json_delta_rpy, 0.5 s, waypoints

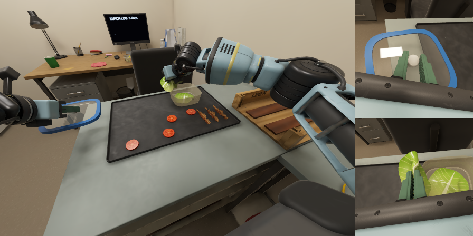R 782 -202 131, 74 11 -66, 15 -99 0, 3. L 680 191 131, 74 -31 -59, -38 -92 0, 22. Base. Head -22 41. Camera 240 -31 376, 70 -28 -66, -37 -93 0

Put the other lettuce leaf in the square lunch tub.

{"right": {"position": {"x": -4.9, "y": -85.9, "z": 0.5}, "rotation": {"roll": -0.6, "pitch": 2.0, "yaw": -2.2}, "grip": 0.05}, "left": {"position": {"x": -0.1, "y": -0.2, "z": 0.1}, "grip": 0.13}, "base": {"forward": 0.0, "left": 0.1, "turn_left": 0.0}}
